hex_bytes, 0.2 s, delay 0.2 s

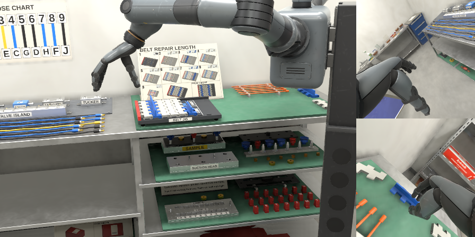R 615 501 2134, 0 100 0, 97 0 26, 22, tips 17 27 123, 25 66 125, 6 66 125, -14 67 121. L -195 295 1262, 0 100 0, 100 0 4, 96, tips 17 13 122, 29 -106 123, 6 -107 125, -18 -107 121. Base. Camera 598, -1 31 95, 100 3 0

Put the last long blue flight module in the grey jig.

81985B8AA800800800C44800800800800800800800800800800800800800800800800800800000800800800800800800800800800800800800800800800
